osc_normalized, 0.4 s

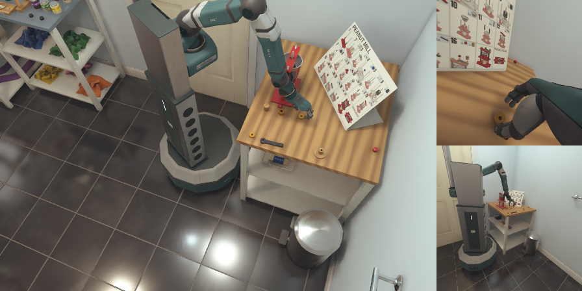R 315 -497 808, 21 3 -98, 16 -99 0, 46, tips 15 17 124, 24 78 125, 6 78 125. Base. Camera -533 -1038 2125, 28 43 -86, 78 -62 -6

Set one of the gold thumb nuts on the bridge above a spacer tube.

[-0.006, 0.001, -0.140, 0.000, 0.000, 0.000, 0.04, 0.000, 0.000, 0.000, 0.000, 0.000, 0.000, 0.000, 0.000, 0.000, 0.000, 0.000, 0.000]
